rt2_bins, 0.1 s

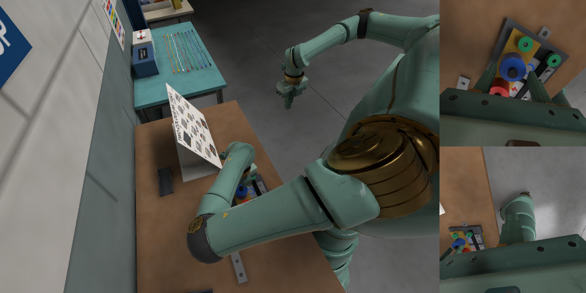R 376 -156 233, 0 0 -100, -35 -94 0, 0. L 325 206 87, 0 0 -100, -25 -97 0, 58. Base. Camera 56 500 806, 51 -41 -76, -71 -70 -10

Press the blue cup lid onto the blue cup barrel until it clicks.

0 128 128 128 128 128 128 255 128 128 128 128 128 128 92 128 128 128
